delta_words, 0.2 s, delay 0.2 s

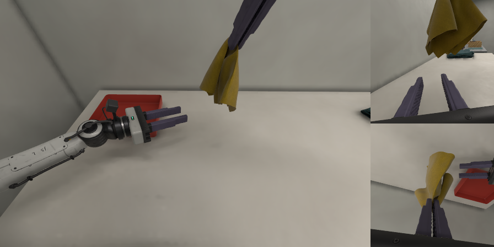R 109 97 346, -8 83 55, -99 0 -14, 4. L -17 327 370, 91 9 41, 42 -8 -90, 43. Base. Head 0 45. Camera 1304, 0 71 71, 100 0 0

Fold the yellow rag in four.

R right 0 open 2 L right 24 down 9 away 14 tipaway 8 cw 4 tipright 9 B500500500 E500500
